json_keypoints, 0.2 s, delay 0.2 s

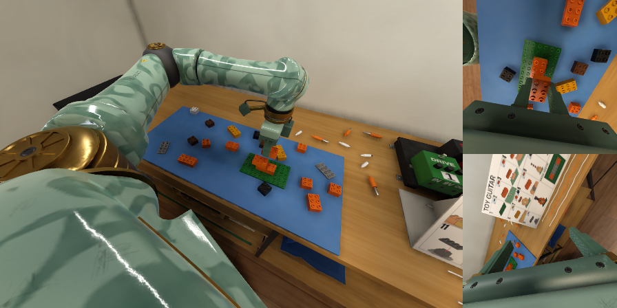R 386 -378 298, 64 19 -75, -36 -78 -51, 110. L 473 221 109, 1 0 -100, 93 36 1, 31. Base. Head 47 49. Camera 165 57 463, 44 48 -76, 74 -68 0
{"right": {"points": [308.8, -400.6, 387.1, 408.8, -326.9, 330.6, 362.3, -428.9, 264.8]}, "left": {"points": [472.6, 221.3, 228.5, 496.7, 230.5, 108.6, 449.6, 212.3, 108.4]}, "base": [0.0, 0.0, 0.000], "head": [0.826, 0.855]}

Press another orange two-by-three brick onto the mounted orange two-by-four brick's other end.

{"right": {"points": [308.9, -401.0, 387.0, 408.8, -327.0, 330.6, 362.4, -429.0, 264.6]}, "left": {"points": [479.0, 188.4, 188.3, 498.9, 195.0, 68.4, 461.0, 180.3, 68.2]}}
